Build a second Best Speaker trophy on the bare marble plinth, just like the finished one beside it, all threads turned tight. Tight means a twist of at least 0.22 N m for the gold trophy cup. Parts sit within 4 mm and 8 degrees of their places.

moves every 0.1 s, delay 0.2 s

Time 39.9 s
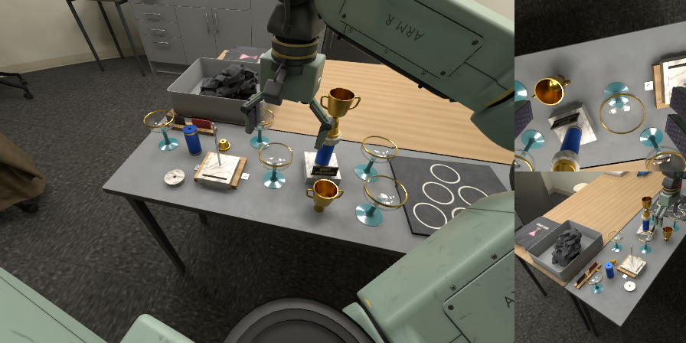C547 R513568335500600500410500543120e580539284

hold
R500497500
R500490500e500491500
R500482500e500482500
R500477500e500477500
R500476500e499477500
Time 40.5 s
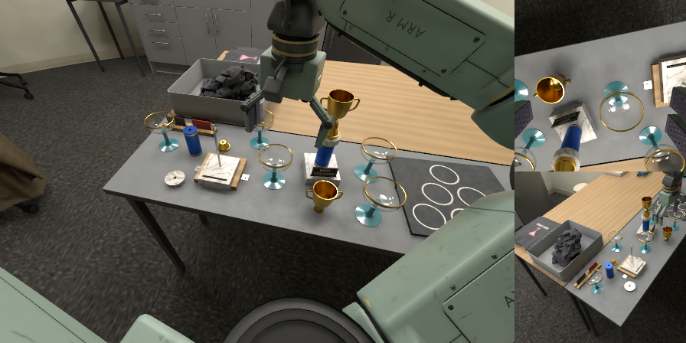C547 R513568335500600500409500543120e580540284

R500477500e499478500
R500482500e501481500
R500491500e502487500
hold
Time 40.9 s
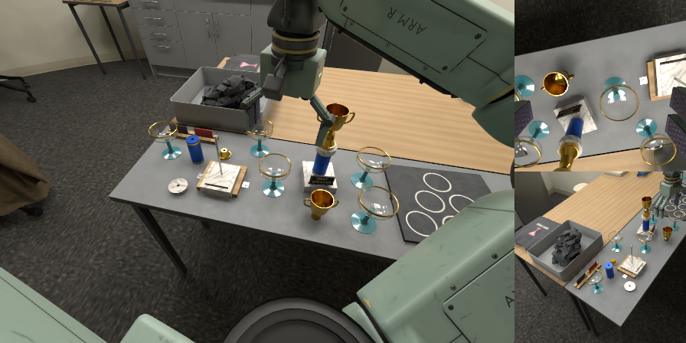C547 R513567335500600500409500543120e580539284

hold
hold
hold
R500499500
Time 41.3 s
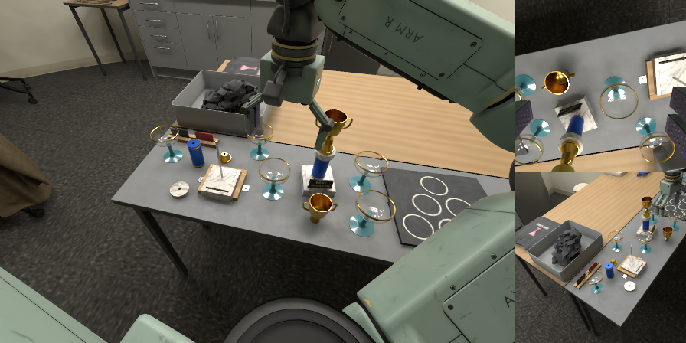C547 R513569335500600500410500543120e581539284

B500503502
B499508505
B498515509
B497522512
B497528516
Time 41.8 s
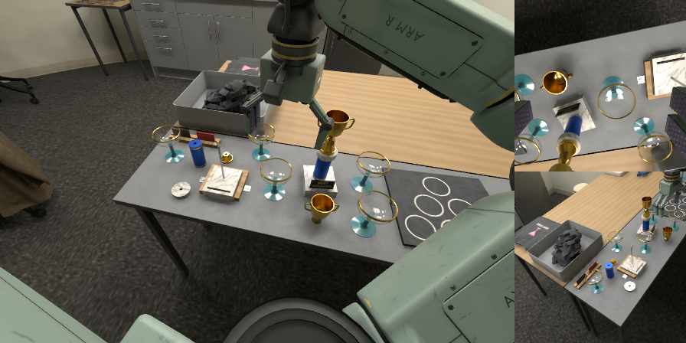C547 R513569335500600500410500543120e580539284

B497533519
B496537522
B495539523
B495541524
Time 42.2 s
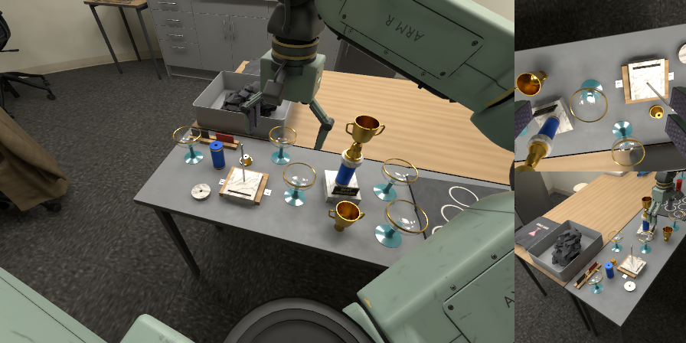C547 R513569335500600500410500543120e580539284

B495541524
B495540524
B495537522
B496534520
